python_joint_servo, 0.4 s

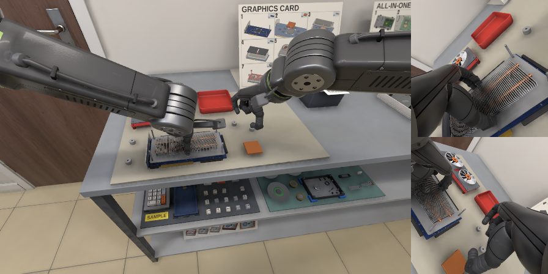R joints 134 55 -120 126 85 -58 53, 463 -156 99, 0 0 -100, 94 35 0, 31, tips 13 9 91, 13 69 92, 5 37 62, -8 34 56, -18 33 50. L joints 130 13 -122 116 78 -61 106, 471 -7 36, 0 0 -100, -100 -1 0, 56, tips 13 -5 105, 20 -73 105, 5 -74 105, -8 -34 55, -18 -33 50. Torso joints 533. Base. Camera 134 -12 386, 70 -10 -71, -14 -99 0
right.servo_j([2.346, 0.967, -2.089, 2.207, 1.490, -1.006, 0.920])
right.gripper.move(0.031)
right.move_thumb(0.013, 0.009, 0.091)
right.move_index(0.013, 0.069, 0.092)
right.move_middle(0.005, 0.037, 0.062)
right.move_ring(-0.008, 0.034, 0.056)
right.move_little(-0.018, 0.033, 0.050)
left.servo_j([2.266, 0.226, -2.131, 2.024, 1.359, -1.065, 1.852])
left.gripper.move(0.056)
left.move_thumb(0.013, -0.005, 0.105)
left.move_index(0.020, -0.073, 0.105)
left.move_middle(0.005, -0.074, 0.105)
left.move_ring(-0.008, -0.034, 0.055)
left.move_little(-0.018, -0.033, 0.050)
torso.move(0.533)
base.move(0.000, 0.000, 0.000)

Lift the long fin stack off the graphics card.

right.move_index(0.013, 0.069, 0.091)
right.move_ring(-0.009, 0.034, 0.056)
right.move_little(-0.018, 0.032, 0.050)
left.gripper.move(0.038)
left.move_thumb(0.014, -0.021, 0.104)
left.move_index(0.019, -0.063, 0.105)
left.move_middle(0.005, -0.063, 0.104)
left.move_ring(-0.008, -0.034, 0.051)
left.move_little(-0.017, -0.034, 0.046)
